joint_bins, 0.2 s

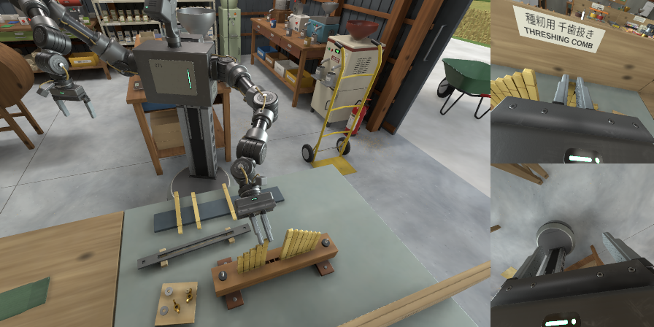R joints -24 144 28 128 -51 32 165, 409 -333 270, 0 0 -100, 0 -100 0, 110. L joints 87 36 -98 53 -15 -37 108, 874 479 220, 88 37 -30, 39 -92 -1, 15. Torso joints 710. Base. Camera 1182 439 769, -74 -5 -67, -9 100 3

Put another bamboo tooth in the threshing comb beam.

128 128 128 128 128 128 128 255 126 128 128 127 130 128 128 0 128 128 128 128
